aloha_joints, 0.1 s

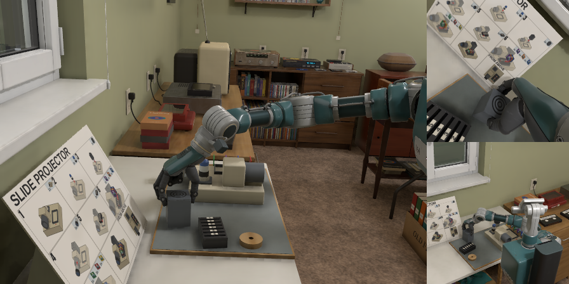R joints 76 16 -78 72 52 -63 39, 683 52 84, 0 0 -100, 94 34 0, 53, tips 15 13 125, 24 81 125, 7 81 126, -10 41 58, -21 40 53. Torso joints 576. Camera 460 1011 555, 14 -94 -31, -99 -16 4
[1.323, 0.287, -1.364, 1.258, 0.915, -1.098, 0.681, 0.55, 0.015, 0.013, 0.125, 0.024, 0.081, 0.125, 0.007, 0.081, 0.126, -0.010, 0.041, 0.058, -0.021, 0.040, 0.053, 0.576]

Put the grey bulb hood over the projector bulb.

[1.351, 0.340, -1.329, 1.300, 1.000, -1.101, 0.553, 0.40, 0.015, 0.023, 0.124, 0.024, 0.077, 0.126, 0.006, 0.075, 0.125, -0.010, 0.042, 0.057, -0.021, 0.041, 0.051, 0.576]
